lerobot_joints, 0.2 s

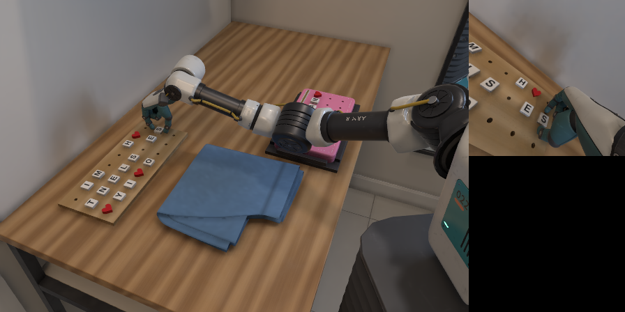R joints 51 40 55 25 -68 5, 587 -622 29, 1 -1 -100, 88 -47 1, 18, tips 15 24 124, 15 70 125, 6 44 74, -10 40 66, -22 39 60. Torso joints 259. Base. Camera 460 318 710, -8 -75 -65, -99 10 0
{"j1.pos": 51.0, "j2.pos": 40.4, "j3.pos": 55.0, "j4.pos": 24.9, "j5.pos": -67.7, "j6.pos": 5.4, "grip.pos": 19, "thumb_x.pos": 14.8, "thumb_y.pos": 24.2, "thumb_z.pos": 123.9, "index_x.pos": 15.0, "index_y.pos": 70.0, "index_z.pos": 125.4, "middle_x.pos": 6.1, "middle_y.pos": 43.9, "middle_z.pos": 74.5, "ring_x.pos": -10.1, "ring_y.pos": 40.4, "ring_z.pos": 65.6, "little_x.pos": -21.7, "little_y.pos": 38.9, "little_z.pos": 59.9, "t1.pos": 259.0, "forward.pos": 0.0, "left.pos": 0.0, "turn_left.pos": 0.0}

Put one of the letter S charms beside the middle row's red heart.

{"j1.pos": 51.0, "j2.pos": 40.1, "j3.pos": 54.3, "j4.pos": 24.7, "j5.pos": -67.1, "j6.pos": 5.2, "grip.pos": 19, "thumb_x.pos": 14.9, "thumb_y.pos": 24.1, "thumb_z.pos": 123.9, "index_x.pos": 14.7, "index_y.pos": 70.3, "index_z.pos": 125.4, "middle_x.pos": 6.0, "middle_y.pos": 43.9, "middle_z.pos": 74.5, "ring_x.pos": -10.2, "ring_y.pos": 40.6, "ring_z.pos": 65.8, "little_x.pos": -21.5, "little_y.pos": 38.8, "little_z.pos": 59.9, "t1.pos": 259.0, "forward.pos": -0.1, "left.pos": 0.3, "turn_left.pos": 0.0}
